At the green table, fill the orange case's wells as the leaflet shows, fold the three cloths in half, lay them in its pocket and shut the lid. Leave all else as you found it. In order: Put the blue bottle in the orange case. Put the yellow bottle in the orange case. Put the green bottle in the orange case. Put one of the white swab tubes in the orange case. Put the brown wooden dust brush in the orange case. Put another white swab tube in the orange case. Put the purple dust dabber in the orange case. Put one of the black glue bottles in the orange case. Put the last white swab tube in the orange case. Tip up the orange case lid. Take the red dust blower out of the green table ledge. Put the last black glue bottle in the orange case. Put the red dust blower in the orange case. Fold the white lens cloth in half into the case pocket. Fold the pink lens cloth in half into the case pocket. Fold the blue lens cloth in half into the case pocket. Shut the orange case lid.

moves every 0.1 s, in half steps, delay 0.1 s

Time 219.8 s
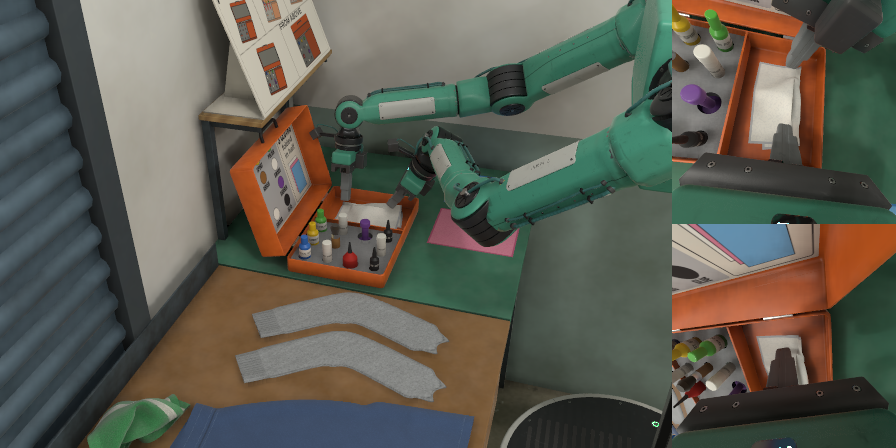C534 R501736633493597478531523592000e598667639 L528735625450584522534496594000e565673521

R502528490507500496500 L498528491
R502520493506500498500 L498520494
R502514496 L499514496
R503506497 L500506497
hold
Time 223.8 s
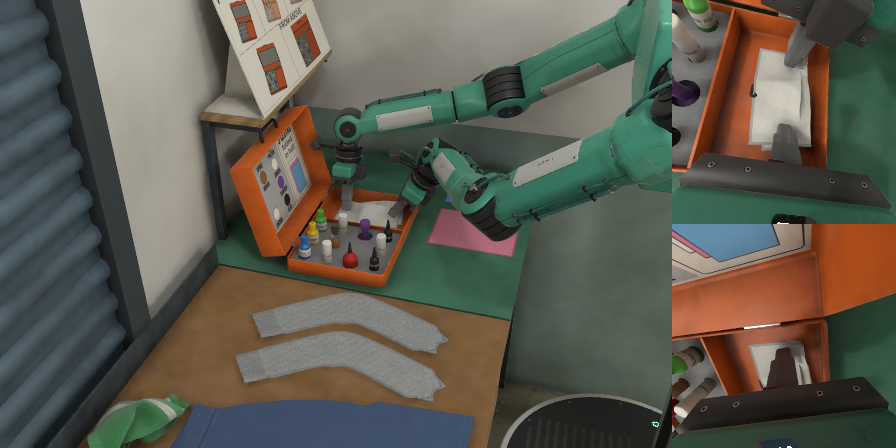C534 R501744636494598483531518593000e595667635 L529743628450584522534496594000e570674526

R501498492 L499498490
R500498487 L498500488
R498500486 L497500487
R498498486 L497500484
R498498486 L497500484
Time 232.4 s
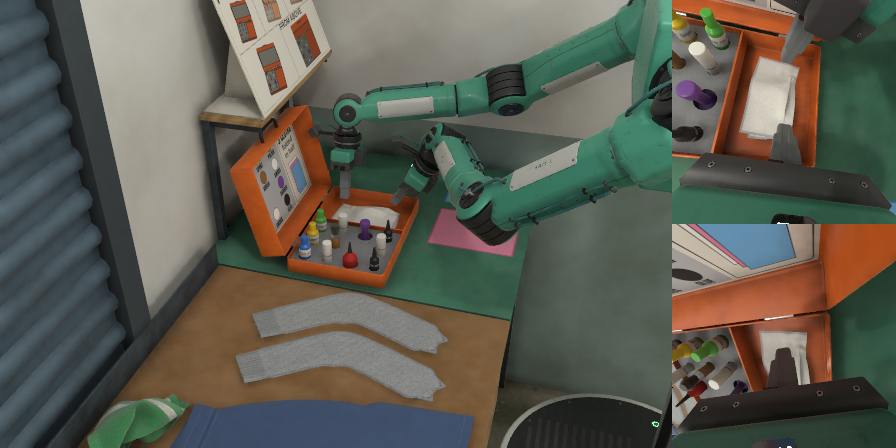C534 R500732633493597479531523592000e597667638 L529732626450584522534496594000e567674523

R501472483 L499474480
R502486490 L501486489
L500494494
hold
hold
hold
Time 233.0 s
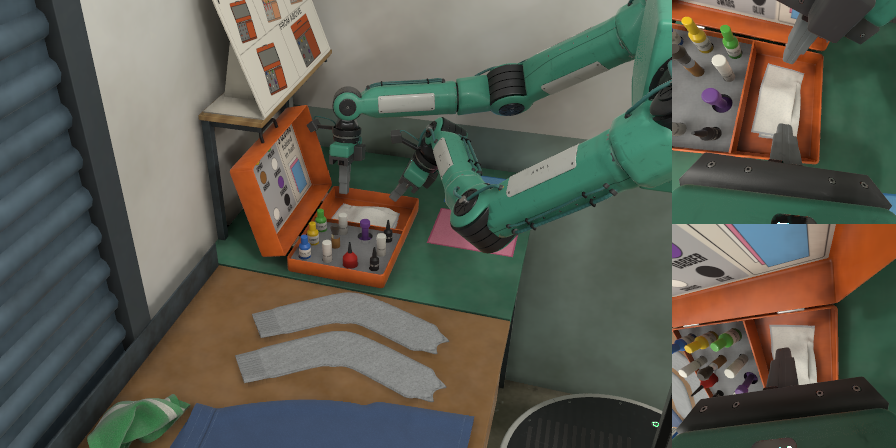C534 R500728630493597478531523592000e597667638 L529728623450584521534496594000e564675518

hold
hold
Re493502488
Le495494504
hold
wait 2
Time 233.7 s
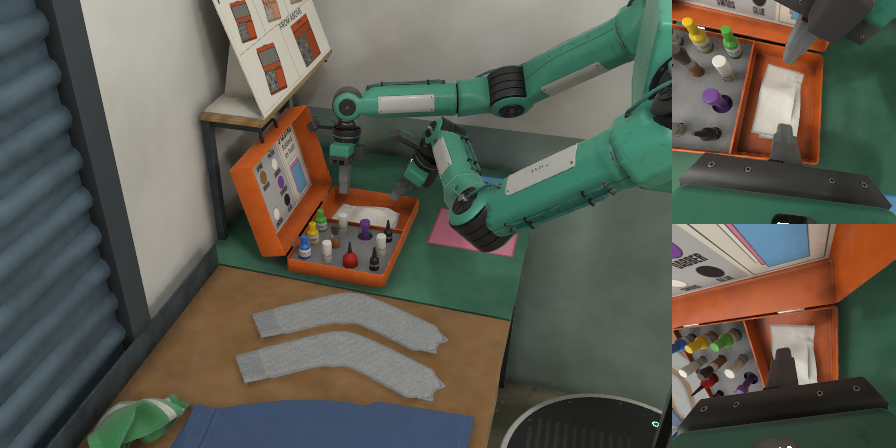C534 R500728631493597478531523592000e597668637 L529728623449584521534496594000e563674518

hold
R509494492500500500510 L510494487500500500510
R520492486498502501514 L519488473499502498514
R533486480498512501500 L528484458499512498500
R542480478498522501506 L533482449499522498506
R544484478498528501500 L534486450499528498500
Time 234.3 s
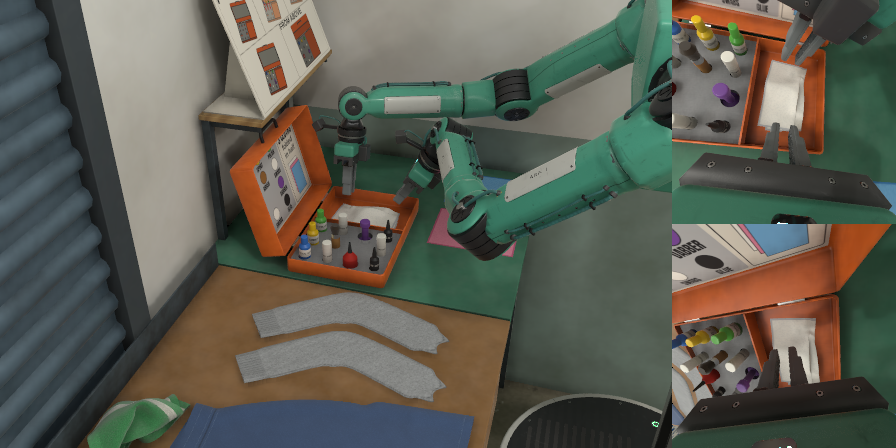C534 R504727628492597478535524591014e602671639 L533726618451584523538497593014e561676512

R545490485500528500504 L534490456499528498504e474500441
R546494493500528500500 L532496463499528498500
R546496495500528500504 L528500468499528498504
R547500497502528499500 L528500471497528497500
R546500495502528499500 L527500472497528500500
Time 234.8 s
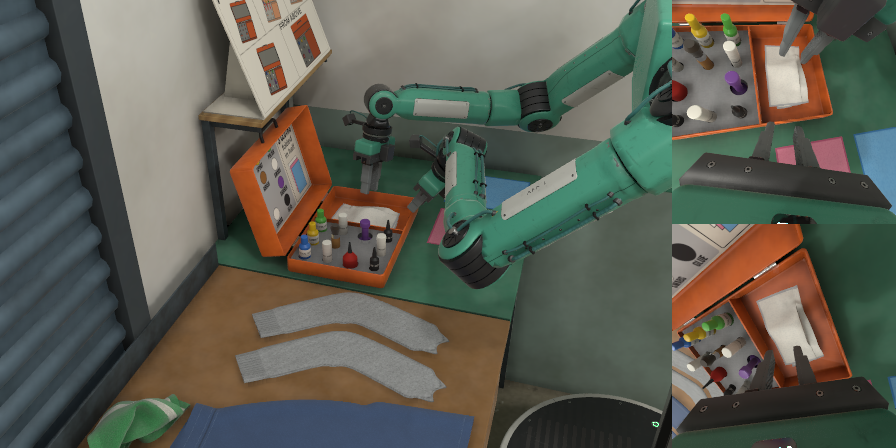C534 R516724626486597481557524578028e617681643 L541724607459585534561497579028e556677496

R546500495502528499500 L524500472497526500500
R546500495502528499505 L522500474499526498505
R544500497503528497500 L521500475497528500500
R544500497502528496500 L519502476498528501500
R546502495502528496500 L518502477498528501500
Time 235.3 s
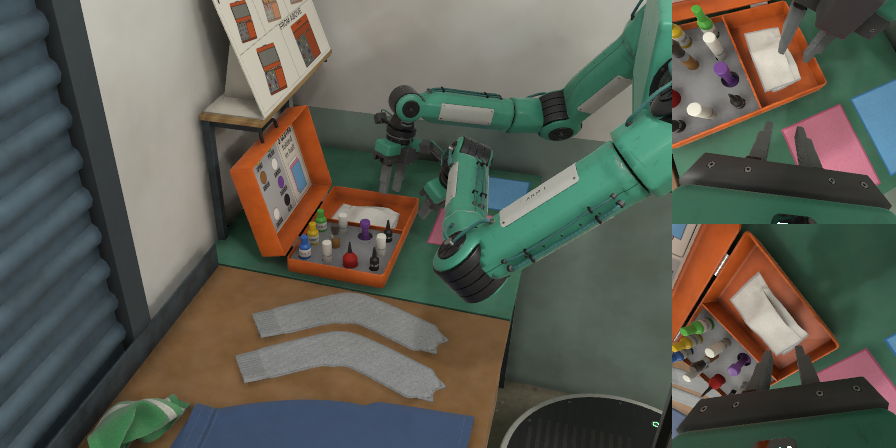C534 R529725625482598487577522560033e630687644 L548724601470586541579499561033e552676486

R545502494502528496500 L518502477497528500500
R546502493502528496500 L519502479499526498500
R549502493502528496503 L517502480499526498503e481480477
R547502494502528496500 L517500483499528498500
R547502494502528496500 L517502483499530498500
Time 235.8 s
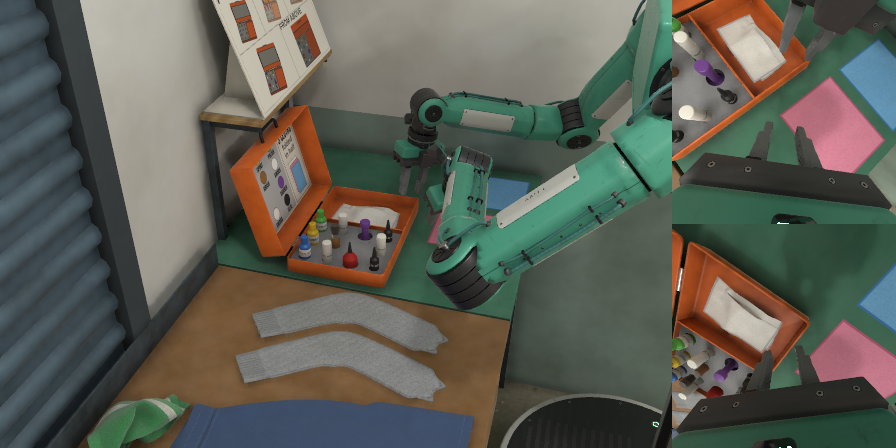C534 R541726624483598493591518537036e641692642 L553725595481586547592500538034e548672478

R550504497502530496500 L518504487498530501500
R552504500502530496500 L518504493498530501500
R554506502500530494500 L519506497497530500500
R555508503502530493500 L518508500497530500500
R554510505502528493500 L519510505499528498500
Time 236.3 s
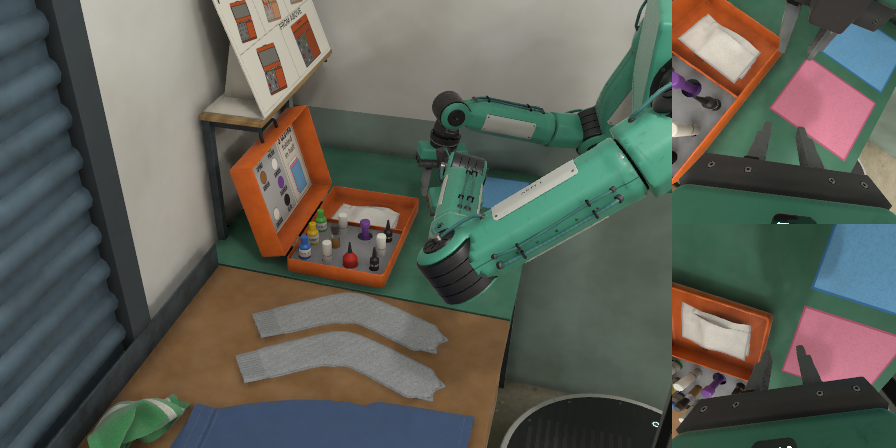C534 R555727625486599498598514510036e652697639 L557727593495587548600500510036e544667476

R554510505500528494500 L521510506499528498500
R554512505499528493500 L522512508497528500500
R555514506499526493500 L525514511498526501500
R554518505499522493500 L529518510500524500500
R552524503499520493500 L528522508500520500500
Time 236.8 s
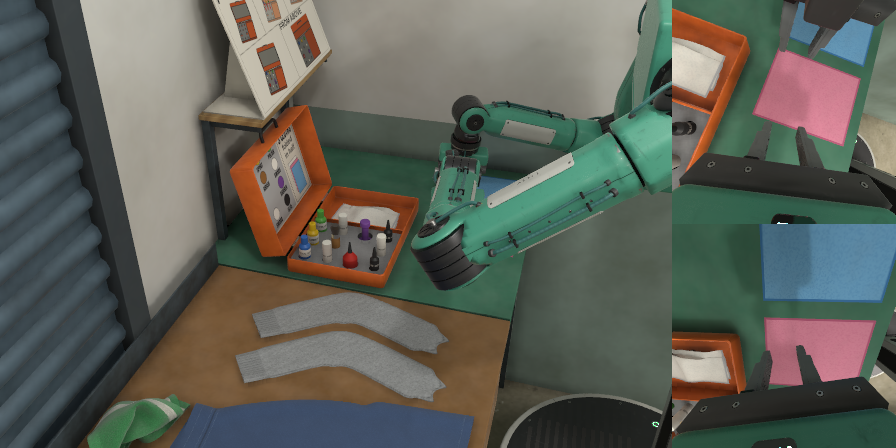C534 R571731627493600501598507481036e666700635 L564731596509588546598500481036e543664482

R547532503499516493500 L528532508500516500500e507504523
R539538503499512493500 L528540508500512500500
R531536503498510494500 L521534506500508500500
R521526500499506496500 L515524503500506500500
R513512500 L508512501
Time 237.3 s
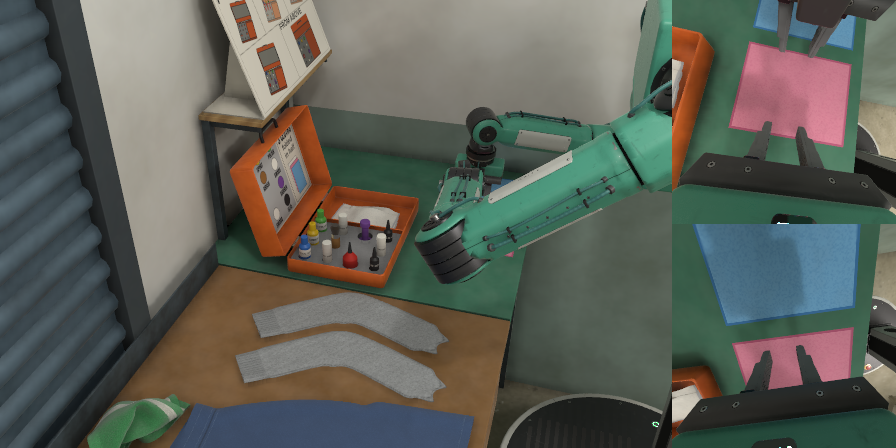C534 R581740628499600500595501469036e674700632 L570739599515588544595500469036e545667486

R504502499500500500500
hold
L500498497
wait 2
R499498498
hold
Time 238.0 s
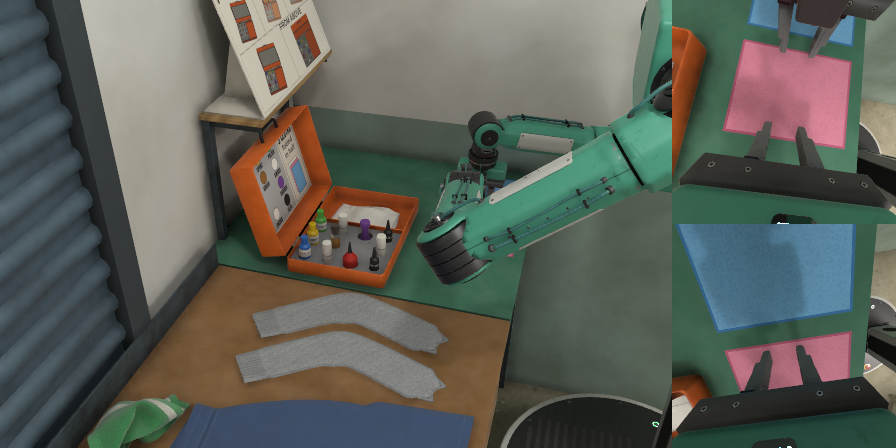C534 R583742629500600500595500469036e675700632 L571741599515588544595500468036e545667487

R499498498
hold
hold
hold
R502502499500502500491 L502502499500500500491
R500508497 L503506500
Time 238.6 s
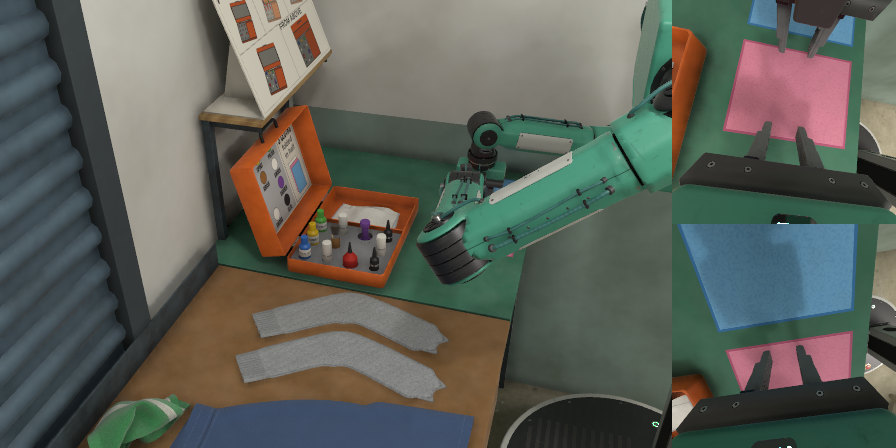C534 R582742629500600500595500469036e675700632 L571741599515588544595500468036e545667487

R500512497 L504510502
R500516497 L503514500
R502514499 L502514499
R502508499 L503510497
R502504499 L503506497
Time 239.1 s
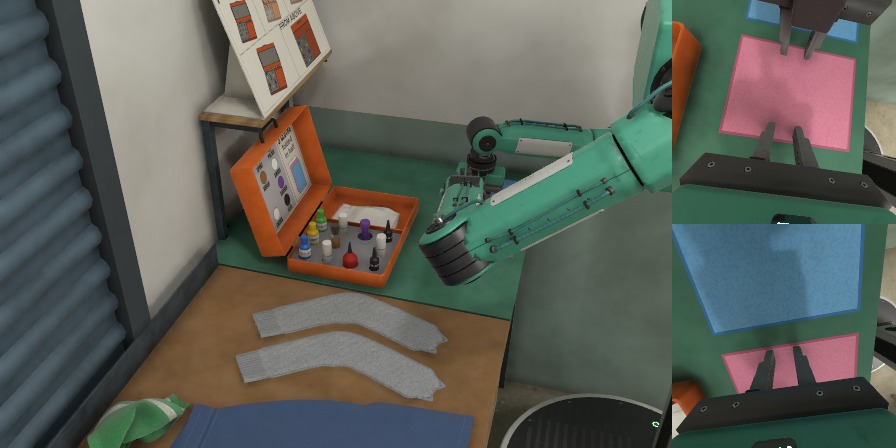C534 R582746629500600500595500468027e675701631 L571744600515588544595500468027e547669488

R502504499 L503506497
L503506497500500500500
hold
L503504497
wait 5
R502502499
hold
hold
R503502497500500500496 L503504497500500500495
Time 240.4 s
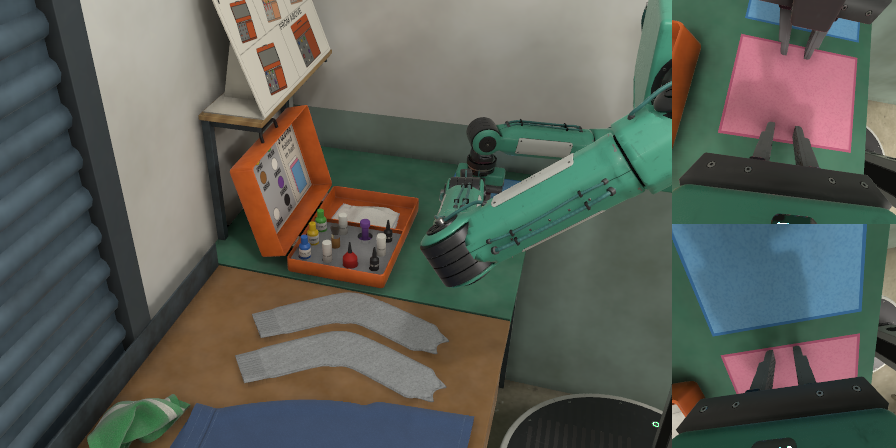C534 R582746629500600500595500468027e675701631 L571745600515588545595500468027e547669488

hold
R502504499
hold
hold
L502506499
R502502499500500500495 L502506499500500500496
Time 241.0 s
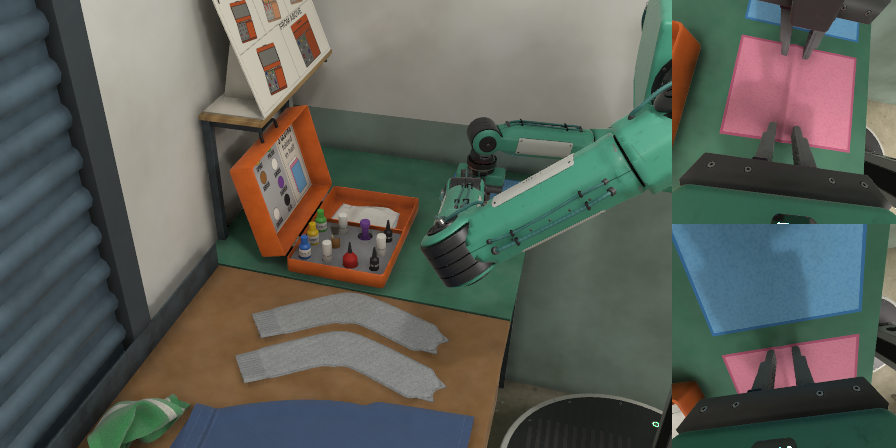C534 R582746629500600500595500468024e675701631 L571745600515588545595500468023e547669487

L502504499
R502504499
hold
R502504499502500499496 L500504497499500498495
hold
hold
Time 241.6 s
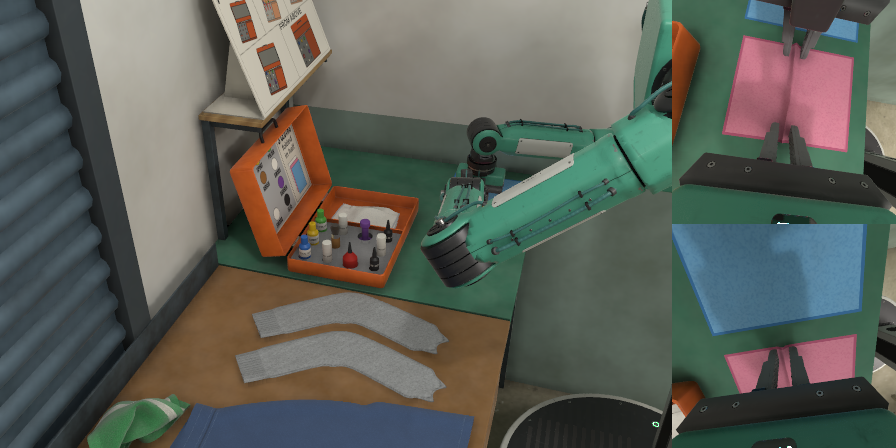C534 R582746629500600500595500468017e675701631 L571745600515588545595500468015e547669487

hold
R503504497500500500495 L502506499498500501496
hold
L503504497
hold
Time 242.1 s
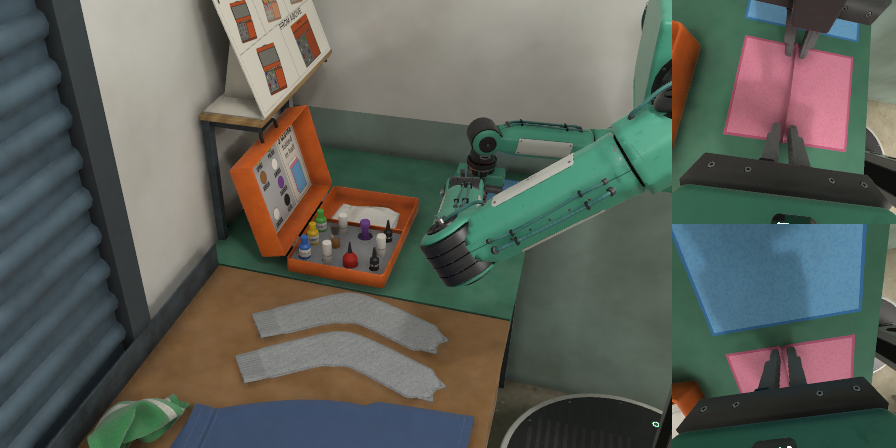C534 R582746629500600500595500468012e675701631 L571745600515588544595500468012e547669488

R502502499499500498494 L502504499500498500494
R502504499500500500494 L503504497500498500494
R502504499500500500495 L502504496500500500500
L500504497500500500495
hold
